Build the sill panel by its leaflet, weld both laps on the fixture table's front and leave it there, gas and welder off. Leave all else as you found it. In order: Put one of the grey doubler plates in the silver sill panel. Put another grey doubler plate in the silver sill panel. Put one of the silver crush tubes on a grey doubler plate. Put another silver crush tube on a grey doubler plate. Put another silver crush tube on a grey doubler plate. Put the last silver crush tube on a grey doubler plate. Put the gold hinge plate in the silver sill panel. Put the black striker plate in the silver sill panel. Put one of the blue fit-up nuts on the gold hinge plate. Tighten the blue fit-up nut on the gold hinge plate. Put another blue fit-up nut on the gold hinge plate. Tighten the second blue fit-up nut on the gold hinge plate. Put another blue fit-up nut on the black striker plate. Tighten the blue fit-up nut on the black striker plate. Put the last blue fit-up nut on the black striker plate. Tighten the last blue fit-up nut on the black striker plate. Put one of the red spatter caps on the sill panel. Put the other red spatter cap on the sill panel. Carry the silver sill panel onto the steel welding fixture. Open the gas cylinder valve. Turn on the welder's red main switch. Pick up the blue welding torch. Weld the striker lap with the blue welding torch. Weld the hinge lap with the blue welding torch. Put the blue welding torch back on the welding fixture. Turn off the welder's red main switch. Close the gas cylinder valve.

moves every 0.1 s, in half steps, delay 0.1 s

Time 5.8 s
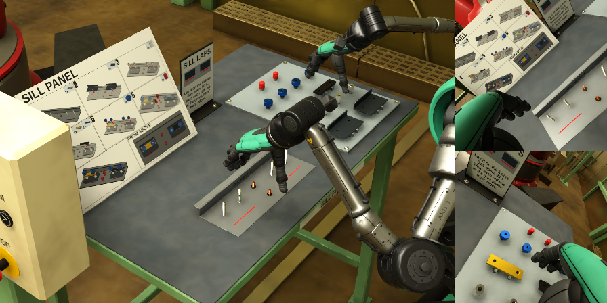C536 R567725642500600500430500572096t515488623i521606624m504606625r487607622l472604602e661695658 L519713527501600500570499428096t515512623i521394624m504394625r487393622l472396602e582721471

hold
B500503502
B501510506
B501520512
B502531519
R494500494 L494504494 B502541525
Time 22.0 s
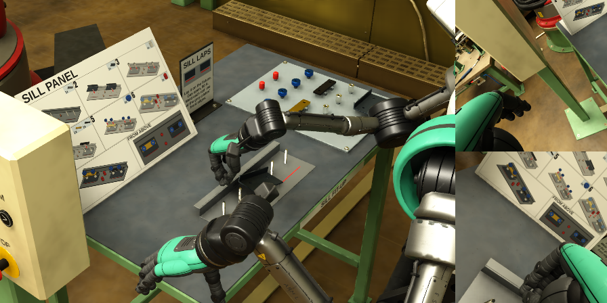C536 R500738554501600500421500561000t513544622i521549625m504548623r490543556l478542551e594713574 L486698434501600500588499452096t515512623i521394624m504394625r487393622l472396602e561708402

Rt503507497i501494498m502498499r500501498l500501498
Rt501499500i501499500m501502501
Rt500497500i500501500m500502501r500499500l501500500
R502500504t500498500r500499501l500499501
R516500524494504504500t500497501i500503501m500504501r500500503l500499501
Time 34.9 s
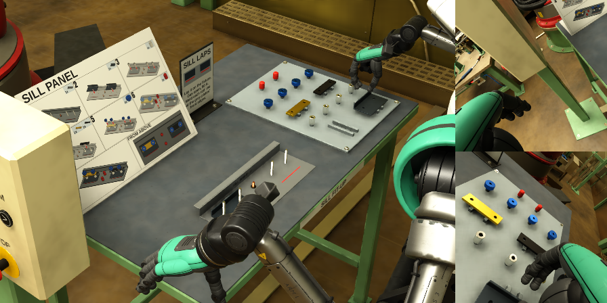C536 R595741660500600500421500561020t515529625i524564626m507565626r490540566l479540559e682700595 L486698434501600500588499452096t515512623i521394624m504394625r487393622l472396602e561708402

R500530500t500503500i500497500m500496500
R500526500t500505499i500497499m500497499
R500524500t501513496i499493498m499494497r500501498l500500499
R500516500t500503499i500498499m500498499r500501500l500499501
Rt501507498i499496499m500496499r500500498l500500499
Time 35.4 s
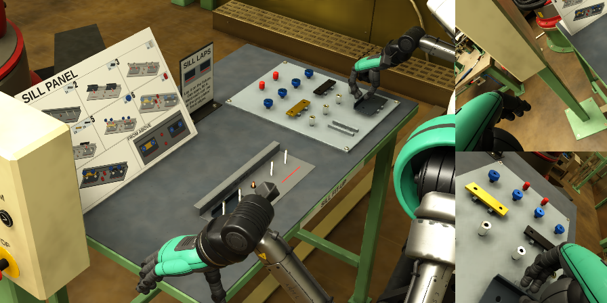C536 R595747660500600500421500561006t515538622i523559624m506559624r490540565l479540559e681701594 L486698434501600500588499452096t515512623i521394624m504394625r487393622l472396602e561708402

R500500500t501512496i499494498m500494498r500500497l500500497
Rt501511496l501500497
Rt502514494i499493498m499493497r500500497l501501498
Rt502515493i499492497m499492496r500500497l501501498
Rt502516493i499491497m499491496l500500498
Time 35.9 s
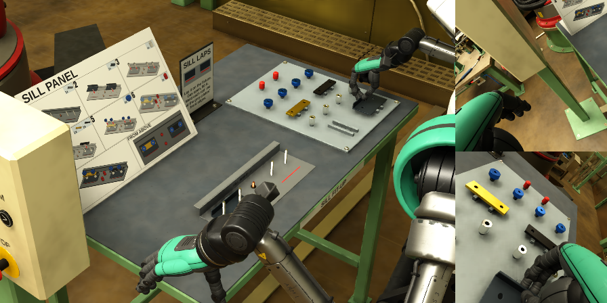C536 R595747660500600500421500561000t516542621i523556624m506556623r491540562l479540556e681702594 L486698434501600500588499452096t515512623i521394624m504394625r487393622l472396602e561708402

Rr500500497l500500498
Rt502517493i498490497l500500498
Rr499501497l500501498
Rt502518492i498490496m500491496l500501498
R500490500
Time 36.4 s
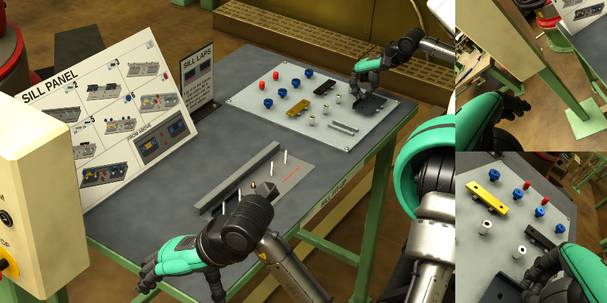C536 R595747660500600500421500561000t516542622i523555624m505555623r490541557l479541552e681702594 L486698434501600500588499452096t515512623i521394624m504394625r487393622l472396602e561708402

R500474500
R492452492t502519492i498489496m500491496r500502499l500501499
R478438476
R456442452
R433464433e488488520
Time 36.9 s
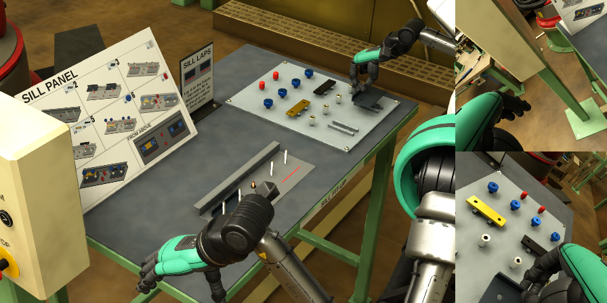C536 R592738657500600500421500561000t516542622i523555625m506555624r490543556l478542551e681700595 L486698434501600500588499452096t515512623i521394624m504394625r487393622l472396602e561708402

R421486419
R417496415
R417498415
R417498415
R417498413
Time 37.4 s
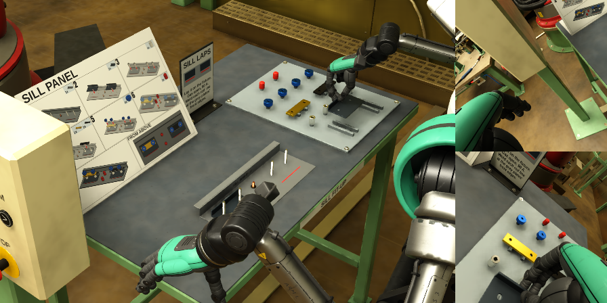C536 R573735637500600500421500561000t516542622i523555625m506555624r490543556l478542551e675699601 L486698434501600500588499452096t515512623i521394624m504394625r487393622l472396602e561708402

R417496413
R417498413
R417498413
R417498413
R417498413
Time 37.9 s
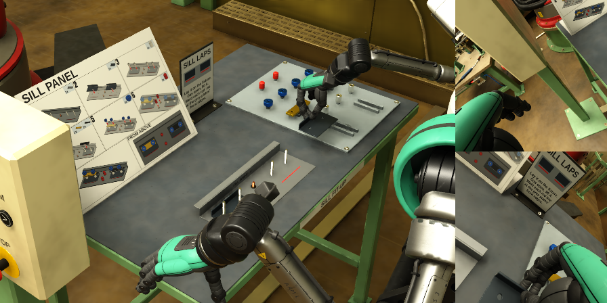C536 R552735615500600500421500561000t516542622i523555625m506555624r490543556l478542551e657705605 L486698434501600500588499452096t515512623i521394624m504394625r487393622l472396602e561708402

R417500413
R419502415
R427508423
R441516438
R464518460t502520491i498488495
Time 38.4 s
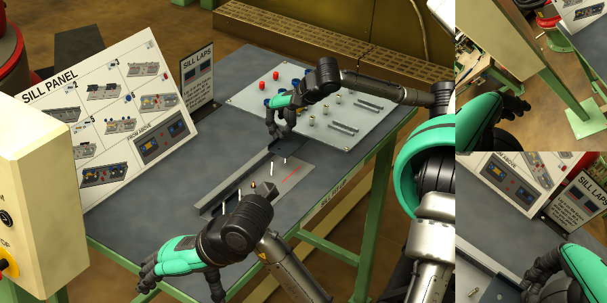C536 R532737595500600500421500561000t516542622i523555625m506555624r490543556l478542551e633715598 L486698434501600500588499452096t515512623i521394624m504394625r487393622l472396602e561708402

R484512482
R498506496
hold
hold
hold
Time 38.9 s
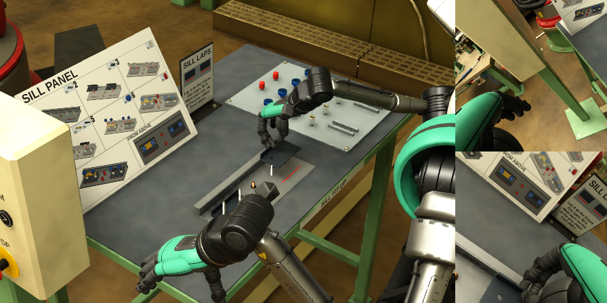C536 R529739591500600500421500561000t516542623i523554625m506555624r490543556l478542551e628717595 L486698434501600500588499452096t515512623i521394624m504394625r487393622l472396602e561708402

R500500500496500496500
R502502500492502492500
R502504500
R502506500496502496500
R500508500
R500510500
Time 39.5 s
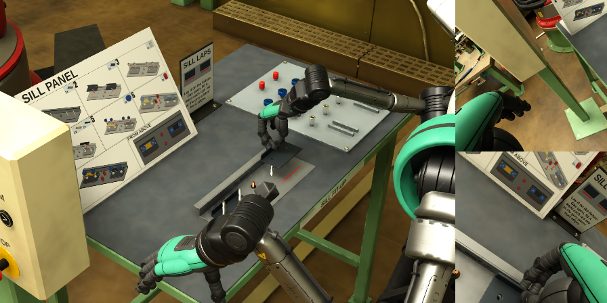C536 R530741591504600496422506562000t516542623i523554625m506555624r490543556l478542551e627717595 L486698434501600500588499452096t515512623i521394624m504394625r487393622l472396602e561708402

R500516500
R500522500
R500526500
R500526498502500504500
R502520498508500512500
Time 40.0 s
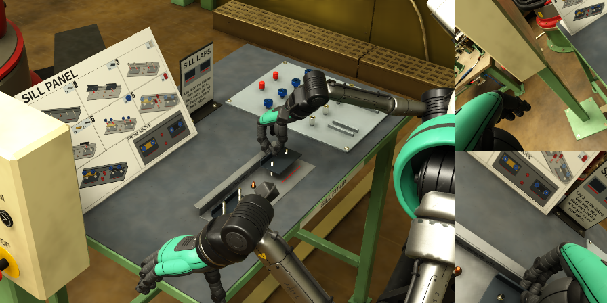C536 R529745591504600496422506562000t516542623i523554625m506555624r490543556l478542551e628718594 L486698434501600500588499452096t515512623i521394624m504394625r487393622l472396602e561708402

R504514498514500520500
R506510498520500526500
R506510498522500528500
R504512498522500530500
R504512498522500528500
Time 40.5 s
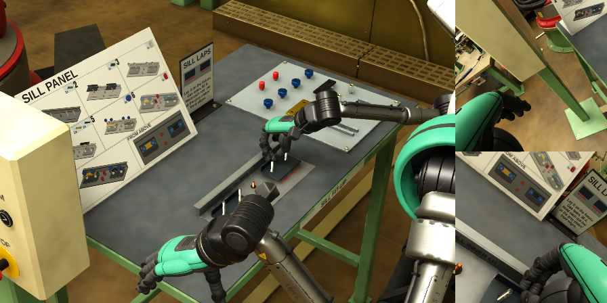C536 R530749591485598510423482561000t516542623i523554624m506555624r490543556l478542551e639720592 L486698434501600500588499452096t515512623i521394624m504394625r487393622l472396602e561708402

R504510498520500526500
R502508498516500520500
R500506500510500512500
hold
hold
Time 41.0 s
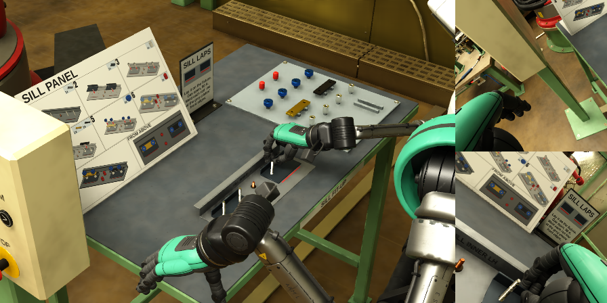C536 R530751591469592523427462557000t516542622i524555625m506555624r490543556l478542551e645721590 L486698434501600500588499452096t515512623i521394624m504394625r487393622l472396602e561708402

hold
R500502500t501510496i498494497m500495498
R500498500t501500500i500499500m500499500
R500486500t500499500i500501500m500501500e496494510
R500472502496500496500t500498500i500501500m500501499
R498464502490500488500t500499499i500502499m500502499
R498462504484498478500t500498500i500503500m500503500
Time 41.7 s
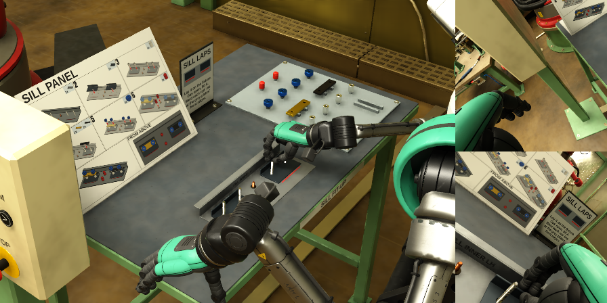C536 R530749591469592523427462557001t516540623i523556625m506556624r490543556l478542551e645721591 L486698434501600500588499452096t515512623i521394624m504394625r487393622l472396602e561708402

R498462504480498472500t499496501i500503500r500499502l500499501
R498462508480496470500t499495502i500502501m500502501r500498506l501498505
R500466512478496468500i500502501r500499505l500498504
R506470520480496470500t500494501i500504501m500504501r500499503l501498506
R524472540486492480500t500491500i500508500m500508500r500498503
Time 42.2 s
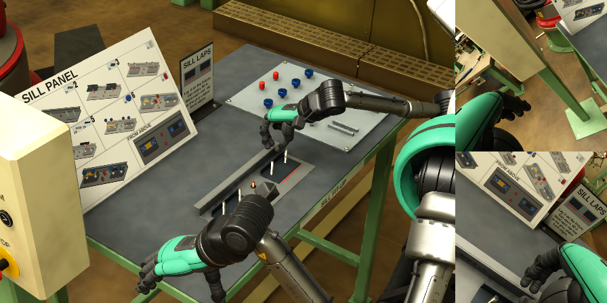C536 R530740592491599507421488560010t515535624i523560625m506560625r490541561l478540555e635718595 L486698434501600500588499452096t515512623i521394624m504394625r487393622l472396602e561708402

R543474568494486490500t500492500r500498503l501500504
R557482588498482498500r500500502l500500502
R563492593500482500500r500500502
R565498593500484500500
R563500593500484500500r500501502
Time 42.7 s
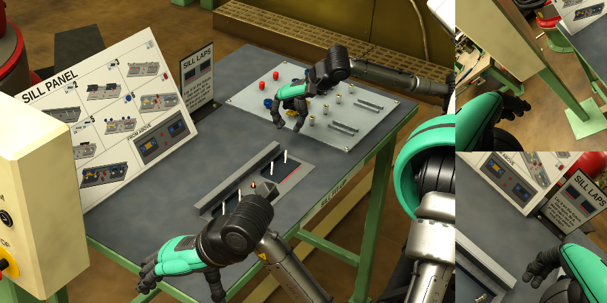C536 R541735608500600500414500550027t515526624i523568625m506568625r490540564l479539559e644710603 L486698434501600500588499452096t515512623i521394624m504394625r487393622l472396602e561708402

R559506594500486500500r500501501e574442525
R557512588500486500500e564446519
R549520572500490500500
R536524552500494500500
R518518530
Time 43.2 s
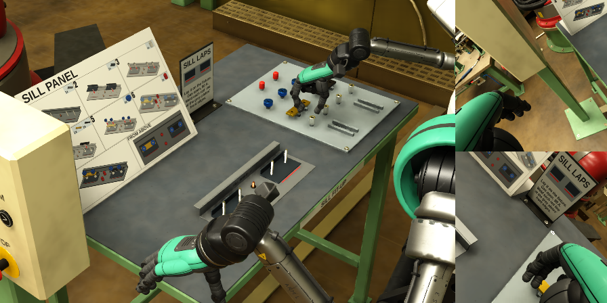C536 R556737630500600500408500539027t515526624i523568625m506568625r490540566l479539560e662698609 L486698434501600500588499452096t515512623i521394624m504394625r487393622l472396602e561708402

hold
hold
hold
hold
hold
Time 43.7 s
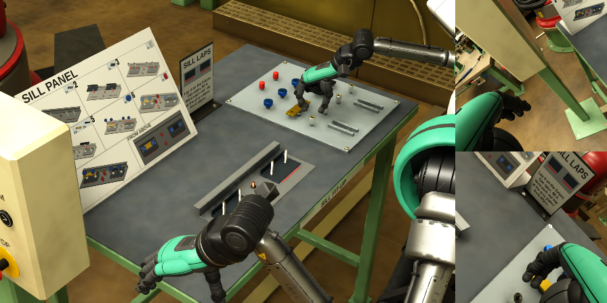C536 R558740633500600500408500539027t515526624i523568625m506568625r490540566l479539560e664697609 L486698434501600500588499452096t515512623i521394624m504394625r487393622l472396602e561708402

Re494526486
Re486552470
Re480566458
Re474564456
Re470562454
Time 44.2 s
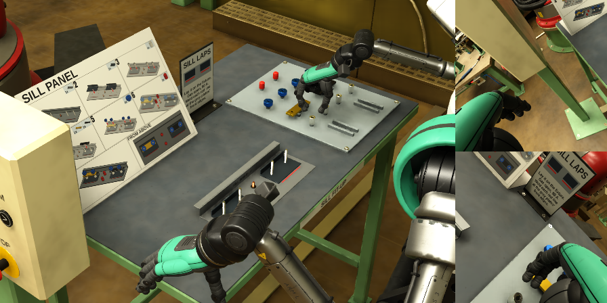C536 R558739633500600500408500539027t515526624i523568625m506568625r490540566l479539560e661705604 L486698434501600500588499452096t515512623i521394624m504394625r487393622l472396602e561708402

Re466558452
R500500500e466548456
Re478528474
hold
hold
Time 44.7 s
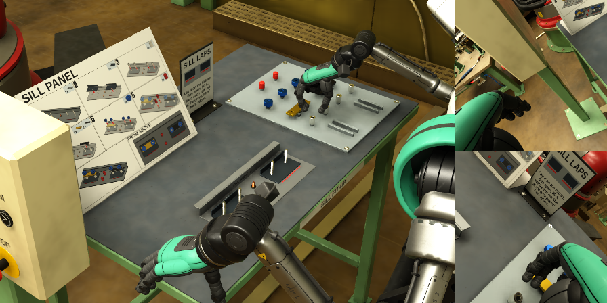C536 R558740633500600500408500539027t515526624i523568625m506568625r490540566l479539560e654717593 L486698434501600500588499452096t515512623i521394624m504394625r487393622l472396602e561708402

hold
hold
R502512498
R502526500
R502532500
R502530500t500502500i500497500m500498500
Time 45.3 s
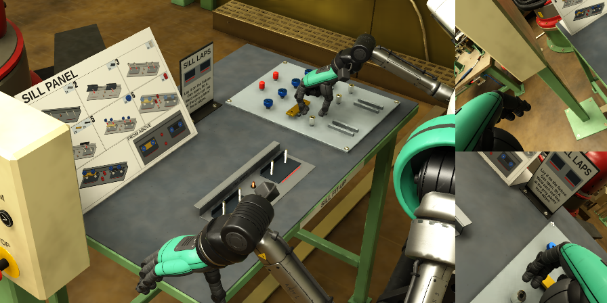C536 R558743633500600500408500539027t515526624i523568625m506568625r490540566l479539560e655718593 L486698434501600500588499452096t515512623i521394624m504394625r487393622l472396602e561708402

R502526500t500503500i500498500m500499500
R500524500t501507499i500497499m500497499r500500498l500501498
R500514500t500499500i500499500m500501500r499500500l501500500
Rt500502500i500498500m500498500r499500500
R500500500500500500500t500499501i500499501m500499501r500500501l500500501
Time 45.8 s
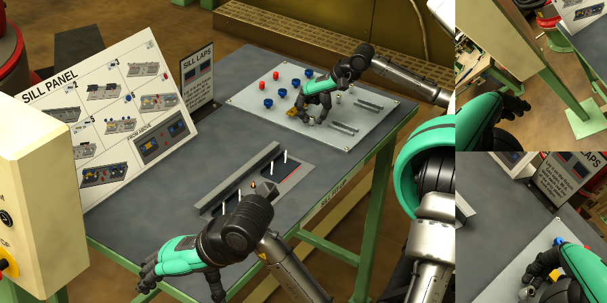C536 R558748633500600500408500539021t515529624i523565625m506566625r490540565l479539559e655719591 L486698434501600500588499452096t515512623i521394624m504394625r487393622l472396602e561708402

Rt500502500i500499500m500499500
Rt500507498i500497499m500497499r500500498l500500498
Rt500504500i500495500m500495500r500500501l501500500
Rr500500501
Rt500501501i500496500m500496501l500500501
Rt500503500i500494500m500495500
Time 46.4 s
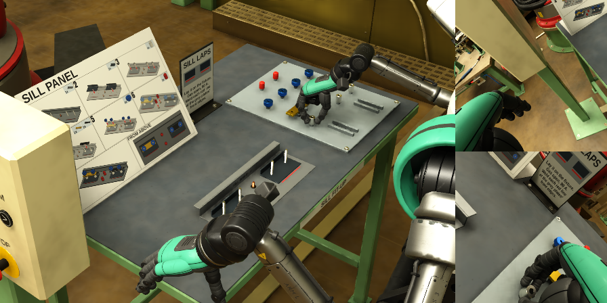C536 R558748633500600500408500539012t515534624i523560626m506561625r490540566l479539559e655719591 L486698434501600500588499452096t515512623i521394624m504394625r487393622l472396602e561708402

Rt500501500m500497500
Rt500503499i500499499
Rt501507498i499499498m500497498r500500498l501500499
Rt501512496i499497498m500495497r500500497l501500497
Rt501512496i499495498r500500497
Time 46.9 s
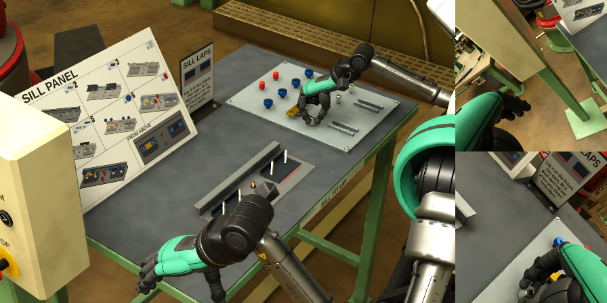C536 R558748633500600500408500539009t515534624i524557625m506558626r490540566l479539559e655719591 L486698434501600500588499452096t515512623i521394624m504394625r487393622l472396602e561708402

Rm499495498r500500497l501500497
Rr500500497
Rt500510497m500494497r500500497l501500498
Rr500500497l500500498
hold
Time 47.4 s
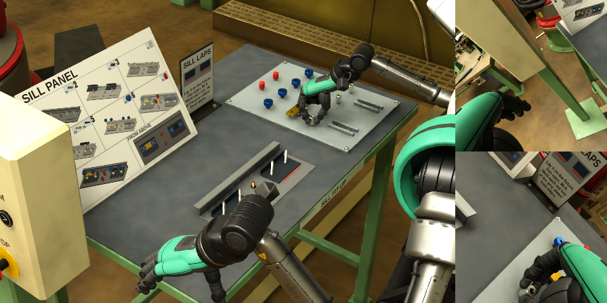C536 R558748633500600500408500539007t516536624i524557625m506558625r490540561l479539555e655719591 L486698434501600500588499452096t515512623i521394624m504394625r487393622l472396602e561708402

R500490500r500501497l500500498
R500472500500498500500
R496452494500488500500
R490438484500476500500r500501499l500501499
R476442462500466500500
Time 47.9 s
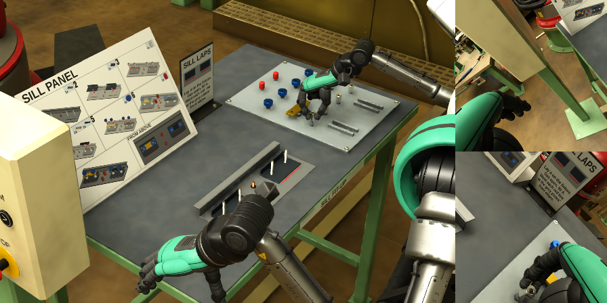C536 R558744633500600500407500536007t515536624i524557625m507558625r490540557l479539552e655718593 L486698434501600500588499452096t515512623i521394624m504394625r487393622l472396602e561708402

R457460434500462500500
R443480412498460500500r499501499l500501499
R435492401498460500500
R433496399498462500500e442510494
R433498399500462500500e438512489
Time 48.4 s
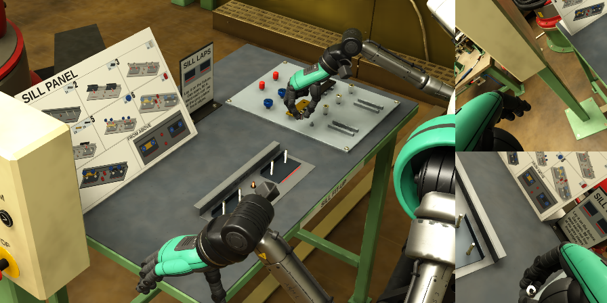C536 R545735614500600500400500501007t515536624i524557625m507558625r490542556l478541551e644716597 L486698434501600500588499452096t515512623i521394624m504394625r487393622l472396602e561708402

R433498397500462502500
R433500397500462502500
R433500397498464500500
R433498399498464500500
R435498399500462502500
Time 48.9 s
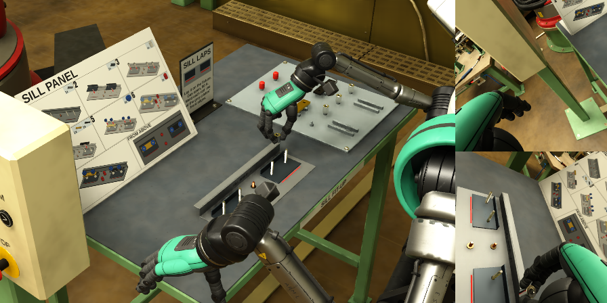C536 R530735591501600500404501472007t515536624i524557625m507558625r490542556l478541551e630718594 L486698434501600500588499452096t515512623i521394624m504394625r487393622l472396602e561708402

R435498399500462502500
R435498397500462502500
R433498397498462500500
R435500397498462502500
R435504399498464502500e420468471
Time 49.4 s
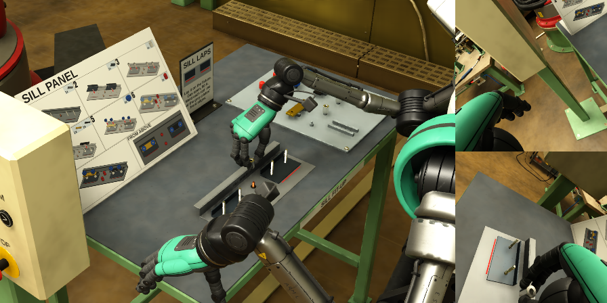C536 R514735565501600500418501442007t515536624i524557625m507558625r490542556l478541551e609715588 L486698434501600500588499452096t515512623i521394624m504394625r487393622l472396602e561708402

R441512408500466502500e430458487
R453518430500472502500e444462486
R470520456498482502500e466480482
R486514478
hold
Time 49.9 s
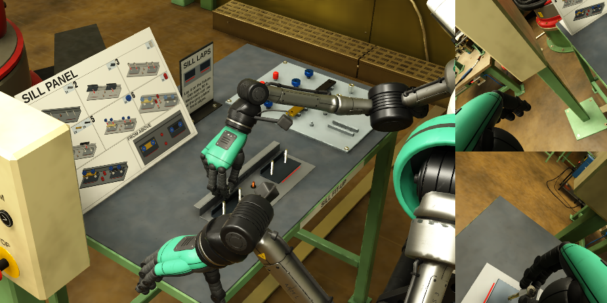C536 R500738545500600500436501423007t515536624i524557625m507558625r490542556l478541551e593707582 L485698434501600500588499452096t515512623i521394624m504394625r487393622l472396602e561708402

hold
hold
hold
hold
R500504504
R500508506
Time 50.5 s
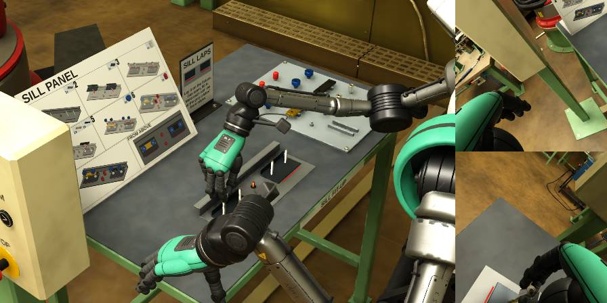C536 R500739544500600500437500423007t515536624i524557625m507558625r490542556l478541551e593708581 L486698434501600500588499452096t515512623i521394624m504394625r487393622l472396602e562708402

R500510506
R500508502
R500508502
R500508500
R500506500
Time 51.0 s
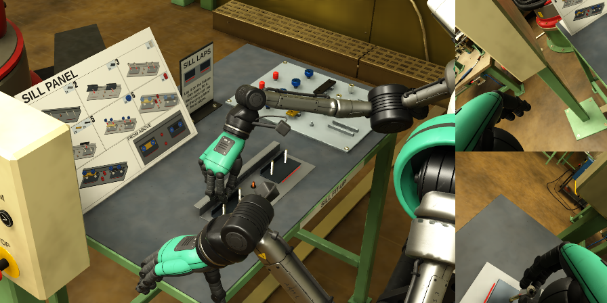C536 R500741545500600500436500423007t515536624i524557625m507558625r490542556l478541551e593708581 L486698434501600500588499452096t515512623i521394624m504394625r487393622l472396602e561708402

R502506500
hold
hold
R500500500
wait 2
R500512500
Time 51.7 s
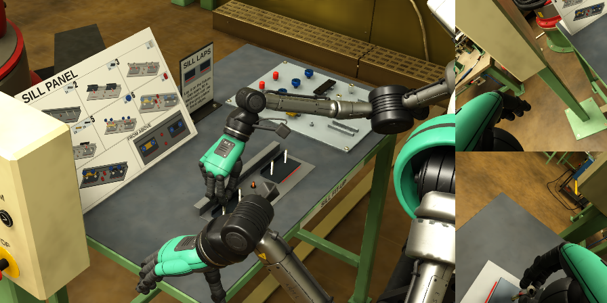C536 R500743545500600500436500423007t515536624i524557625m507558625r490542556l478541551e594708581 L486698434501600500588499452096t515512623i521394624m504394625r487393622l472396602e561708402

R500524500
R500532500
R500532500
R502530500
R500522500
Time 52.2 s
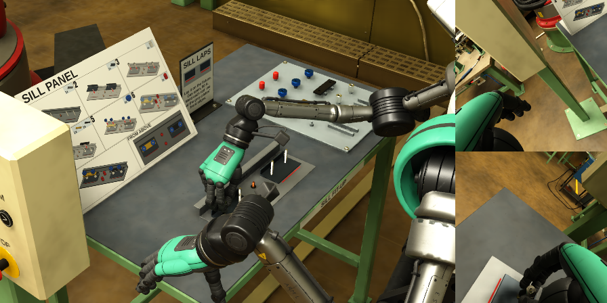C536 R500748545500600500437500423007t515536624i524557625m507558625r490542556l478541551e594710580 L486698434501600500588499452096t515512623i521394624m504394625r487393622l472396602e561708402

R500512500
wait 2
Rt500505498i499498499m500497499r500501500
Rt501500500i500500501m500499500r500500499
Rt500499500i500501500m500501500r500499500
Rt500499500i500502500m500502500r500499500
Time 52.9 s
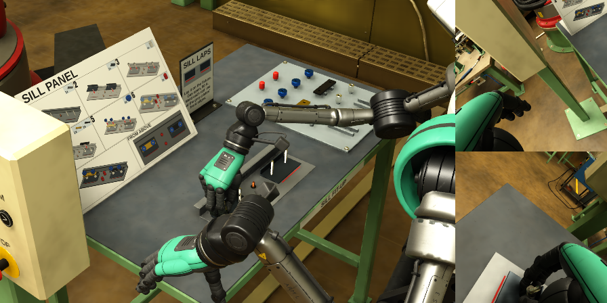C536 R500751545500600500436499423009t516534624i524558626m507559625r490542556l478541551e595710579 L486698434501600500588499452096t515512623i521394624m504394625r487393622l472396602e561708402

Rt500498500m500503500
Rt500497500i500503500m500503500r500501500
Rt500494500i500506500m500505500r500499502l500499501
Rt499493500r500499506l501498505
Rt499494500r500499505l500499504
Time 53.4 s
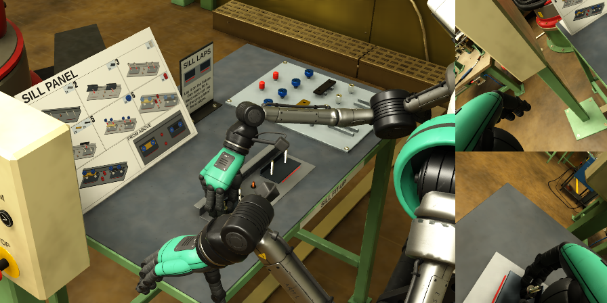C536 R500752545500600500436500423019t516530624i524563625m507564625r490541557l478540552e595711579 L486698434501600500588499452096t515512623i521394624m504394625r487393622l472396602e561708402

hold
R500490500r500501504l500500502
R500474500t500501500
R502450504500506500500t500502500r500500502
R506430510500516500500r500500502l501500502
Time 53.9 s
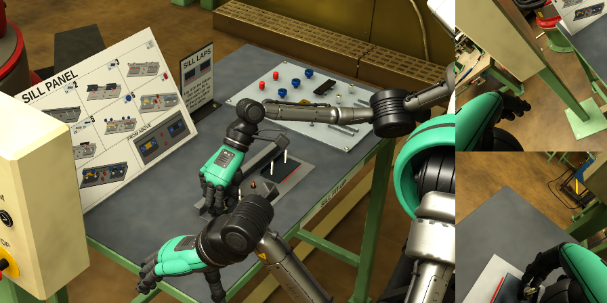C536 R500748545500600500436500423024t515526624i524565625m507566625r490541564l478539557e595710580 L486698434501600500588499452096t515512623i521394624m504394625r487393622l472396602e561708402

R518426528500524500500t500499500i500503500m500502500
R538442556500530500500r500499501
R555468582500530498500i500502500l500500502
R563486593500528498500
R565498597500526498500l500500501
